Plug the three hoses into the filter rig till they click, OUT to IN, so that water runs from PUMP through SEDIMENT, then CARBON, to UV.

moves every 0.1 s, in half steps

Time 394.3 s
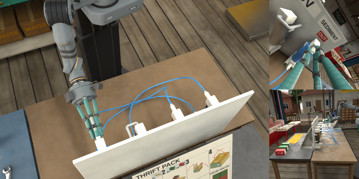C560 R465728337537525410509403477021e437653415

R512496476
R511496474
R512498476
R507498486497500500500
R503498495500500500500
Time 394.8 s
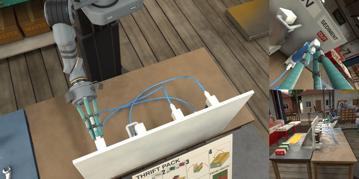C560 R465728337536525410509403477020e437653415

R502498501502498501500
R498498506
hold
hold
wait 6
R499498504
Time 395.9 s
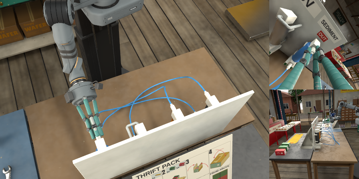C560 R465728337537526411510403476020e437652416

R500498503500500500515
hold
hold
hold
hold
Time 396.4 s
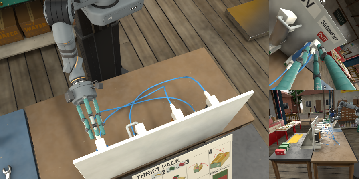C560 R465728337537526411510403476036e437652416

hold
hold
R498496503
R496488509
R492478519
R489468526502500501514
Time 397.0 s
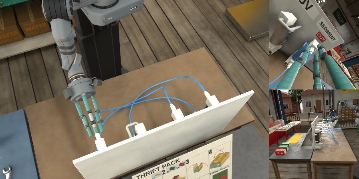C560 R464725340536526411510403476036e436649418

R484466540508500503500
R480466550512500504500
R476470556519500508500
R473476564526500511500
R472482568531498512500
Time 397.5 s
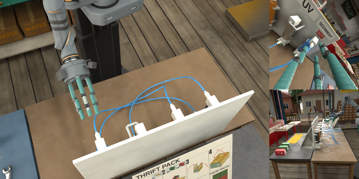C560 R458717356534543416516410460050e432631432

R472484568531498512500
R474486562528500512500
R477488554526500511500
R485492539519500508500
R490496522511500505500
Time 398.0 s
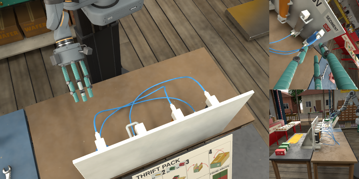C560 R452713370529563428524422442050e430616451

R496500509506500502500
R497500500
hold
R500500500
hold
